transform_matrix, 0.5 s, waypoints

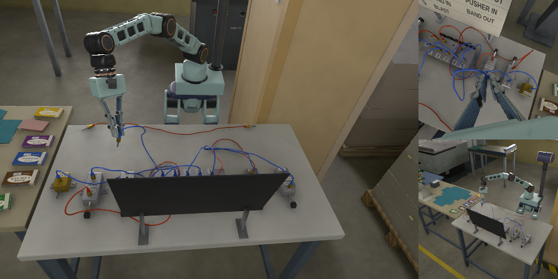R 674 -314 1164, 40 12 -91, 59 -79 16, 11. Base. Camera 1406 -137 1809, -72 14 -68, 11 99 9
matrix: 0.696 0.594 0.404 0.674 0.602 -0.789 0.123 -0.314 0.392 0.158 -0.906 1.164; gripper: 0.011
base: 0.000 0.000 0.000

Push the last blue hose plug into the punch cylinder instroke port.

matrix: 0.730 0.456 0.508 0.704 0.393 -0.889 0.234 -0.305 0.559 0.029 -0.829 1.081; gripper: 0.000
